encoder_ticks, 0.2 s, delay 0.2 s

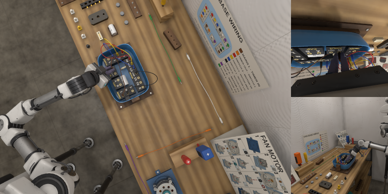R joints -95 72 89 128 -61 -64 -25, 709 158 941, 65 -12 -75, 17 99 -1, 9. Torso joints 672. Base. Camera 621 -109 1943, 8 5 -100, 58 -82 0
972,2864,3057,3508,1357,1318,1767,9,672,0,0,2048

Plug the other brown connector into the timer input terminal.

975,2863,3075,3499,1365,1324,1767,0,672,0,0,2048
